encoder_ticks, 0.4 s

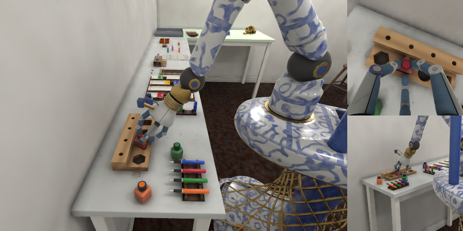R joints -34 34 2 125 5 -17 103, 486 302 55, 51 34 -79, 34 -92 -18, 30, tips 0 -18 148, 17 13 147, -26 16 146. Torso joints 523. Base. Camera 193 695 471, 35 -75 -56, -90 -43 2
1657,2435,2066,3468,2109,1860,3218,30,0,-18,148,17,13,147,-26,16,146,523,0,0,2048

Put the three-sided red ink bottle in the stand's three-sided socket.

1658,2380,2047,3473,2129,1912,3213,35,0,-23,145,16,13,146,-30,18,146,523,0,0,2048
